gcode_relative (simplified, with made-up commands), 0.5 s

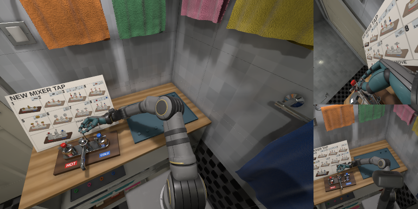R 476 286 123, -60 80 -5, 80 60 0, 2, tips 13 29 104, 13 50 105, 5 38 53. Base. Camera 14 122 623, 65 -32 -69, -45 -90 0

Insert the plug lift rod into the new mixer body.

G91 G1 X0.1 Y0.1 Z-0.9 A0.0 B0.0 C0.0 S0.0
